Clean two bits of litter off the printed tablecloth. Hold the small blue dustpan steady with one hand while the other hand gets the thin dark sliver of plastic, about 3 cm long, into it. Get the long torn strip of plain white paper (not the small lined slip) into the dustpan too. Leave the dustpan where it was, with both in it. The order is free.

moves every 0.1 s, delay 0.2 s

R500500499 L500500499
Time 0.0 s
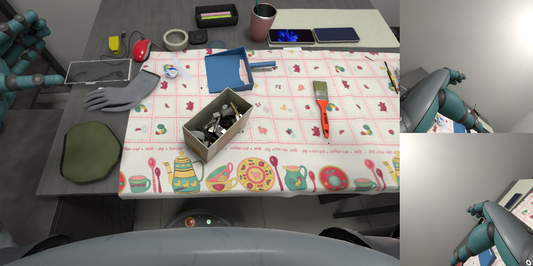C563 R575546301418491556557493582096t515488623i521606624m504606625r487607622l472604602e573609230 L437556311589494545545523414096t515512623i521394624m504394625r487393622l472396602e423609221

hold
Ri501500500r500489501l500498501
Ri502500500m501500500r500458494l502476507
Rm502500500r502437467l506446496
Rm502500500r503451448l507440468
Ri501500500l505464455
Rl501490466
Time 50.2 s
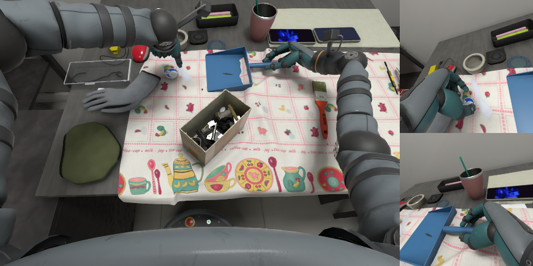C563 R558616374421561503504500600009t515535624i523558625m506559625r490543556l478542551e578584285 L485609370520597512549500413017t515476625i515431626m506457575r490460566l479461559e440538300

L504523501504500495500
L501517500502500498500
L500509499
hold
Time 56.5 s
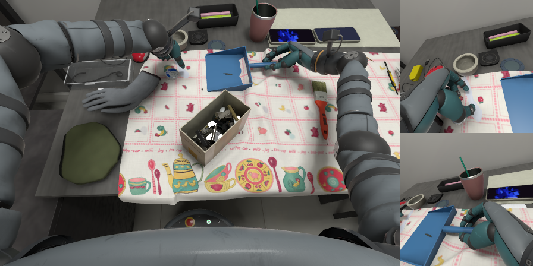C563 R558616374421561503504500600009t515535624i523558625m506559625r490543556l478542551e578584285 L486616376533594511541496409019t514477624i515429626m506456574r490461564l478460559e439545300

L499508499t500499500
hold
Li499500500l501500500
Li499501500
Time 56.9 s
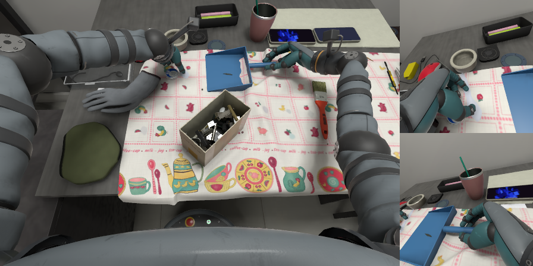C563 R558616374421561503504500600009t515535624i523558625m506559625r490543556l478542551e578584285 L486621377533594511541496409019t515477625i515429626m506456574r490460566l478461560e440549300

L499501498
Li500502499
hold
Lt500499500i500502499
hold
Lt501495499i501505499m500500499r500500499l500500499
L499501498t501491498i501509498m500500497r500500497l500500497
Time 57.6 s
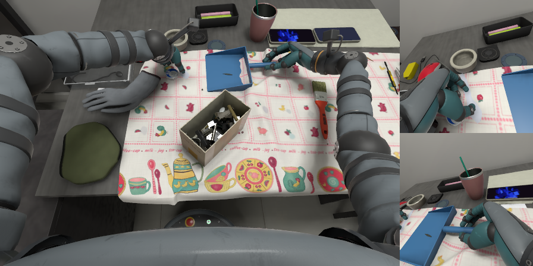C563 R558616374421561503504500600009t515535624i523558625m506559625r490543556l478542551e578584285 L486621377533594511541497409017t515476624i515431625m506456574r490460566l479461560e441549300

Lt501494499i501507499
L500500498t500500501i500501500m500500497r500500497l501500497
L500500498t500502501m500500497r500500497
Lt500501501m500500497l500499498
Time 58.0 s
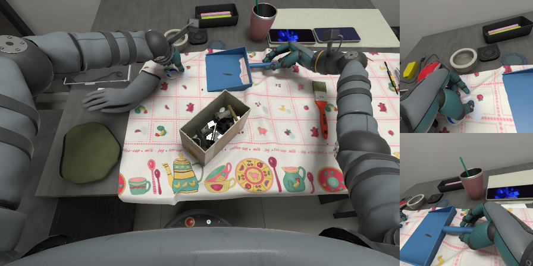C563 R558616374421561503504500600009t515535624i523558625m506559625r490543556l478542551e578584285 L486622377533594511541496409007t516469623i516438624m507456571r490460563l479461557e441549300

Lt500503500i499497501r499499499
Lm500500502r499499501l500500501
Lm500500503r500500503l500501503
Lm500500504r500500503
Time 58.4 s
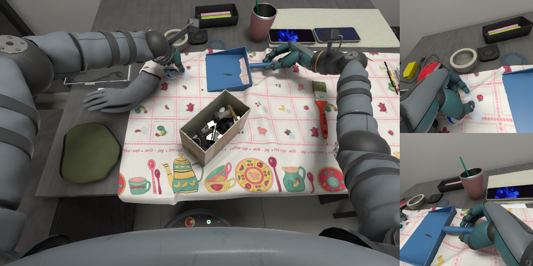C563 R558616374421561503504500600009t515535624i523558625m506559625r490543556l478542551e578584285 L486622377533594511541496409010t516471624i516436624m507456568r490459560l479460555e441549301

Lt500501501r500500503l500500502
hold
Lm500500501
hold
L499502498501499501500
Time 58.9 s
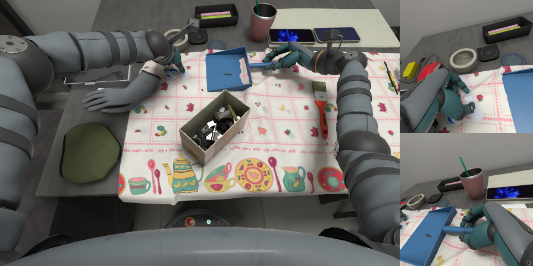C563 R558616374421561503504500600009t515535624i523558625m506559625r490543556l478542551e578584285 L486622377533594511541496409012t515473624i516436624m507457572r490459565l478461558e441549301

L499502498503499501500
Ll501500501
L499502498
L499501498
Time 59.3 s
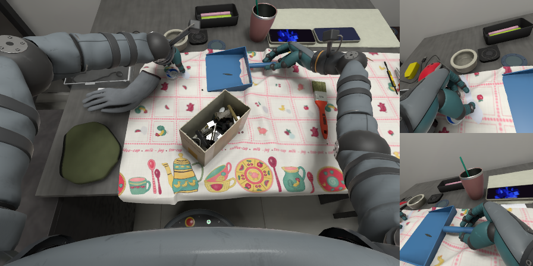C563 R558616374421561503504500600009t515535624i523558625m506559625r490543556l478542551e578584285 L486621377532594514541499409012t515473624i515434625m507457573r490459565l478461558e440549301

hold
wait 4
L499502499499500500500
hold
hold
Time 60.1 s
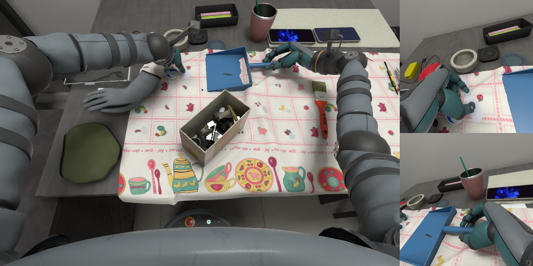C563 R558616374421561503504500600009t515535624i523558625m506559625r490543556l478542551e578584285 L487621377532594513541499409012t516473624i515434625m507457573r490459565l479461559e440549301

Lt500494499i501506499
Lt501485496i502515496m500500498r500500498l500500498
Lt502475492i504523492m500500497r500500497
Lt502476490i504521491m500500497l500500497
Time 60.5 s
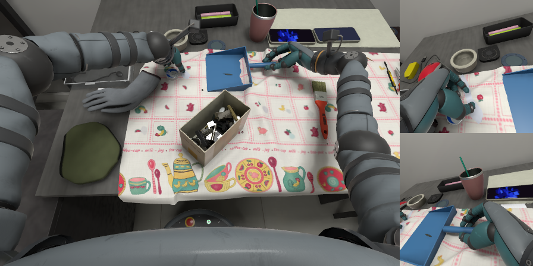C563 R558616374421561503504500600009t515535624i523558625m506559625r490543556l478542551e578584285 L486622377532594513541498409011t516472624i516435625m507457573r490459565l479461559e441549301

Li502515493m500500497r500500497
Lt500482492m500500497r500500497l501499498
Lt499486494i493509496m500500497l501499498
Lt498494498i491501500m500500497r500499497l500499498
